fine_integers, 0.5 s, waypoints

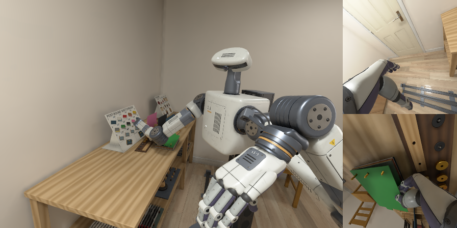R 223 -594 52, -99 -1 -11, 11 -10 -99, 0, tips 16 43 123, 23 53 125, 7 52 125, -10 43 56, -22 42 51. L 388 464 333, 0 0 -100, -100 0 0, 96, tips 15 12 123, 21 -106 124, 4 -106 125, -13 -107 122, -28 -104 102. Base. Camera 592 676 590, -32 -91 -25, -95 32 5
22293,-59360,5223,-13654,-12430,12383,0,1587,4256,12350,2318,5310,12487,656,5226,12478,-975,4286,5582,-2201,4177,5053,38789,46366,33339,-22214,22214,2,9600,1502,1197,12309,2112,-10565,12424,398,-10619,12530,-1256,-10691,12154,-2816,-10436,10223,0,0,0

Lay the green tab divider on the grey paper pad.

22170,-59401,4933,-13992,-12859,11991,440,1606,3672,12392,2463,5869,12525,619,5771,12502,-995,4226,5564,-2168,4179,5045,38780,46381,33339,-22216,22212,6,9600,1502,1197,12309,2112,-10565,12424,398,-10619,12530,-1256,-10691,12154,-2817,-10436,10223,-16,-18,-1
